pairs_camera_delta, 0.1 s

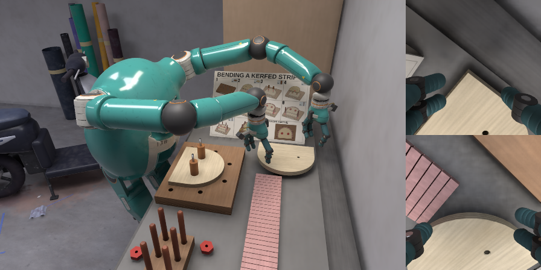R 209 67 1074, 17 79 58, -49 -44 75, 81, tips 0 -50 145, 12 49 146, -12 48 146. L 441 14 1137, 10 83 54, 35 48 -80, 54, tips 0 36 145, 12 -35 147, -12 -35 146. Base. Camera 739, -6 -84 -53

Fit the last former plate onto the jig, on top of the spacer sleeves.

R: position x=+2 y=+0 z=+3 rotation rx=+0.1 ry=+0.2 rz=-0.3 grip=+1 thumb thumb_x=+0 thumb_y=+0 thumb_z=+0 index index_x=+0 index_y=+0 index_z=+0 middle middle_x=+0 middle_y=+0 middle_z=+0 | L: position x=+0 y=+0 z=+0 rotation rx=+0.0 ry=+0.0 rz=-0.1 thumb thumb_x=+0 thumb_y=+0 thumb_z=+0 index index_x=+0 index_y=+0 index_z=+0 middle middle_x=+0 middle_y=+0 middle_z=+0 | base forward=+0 left=+0 turn_left=+0.0
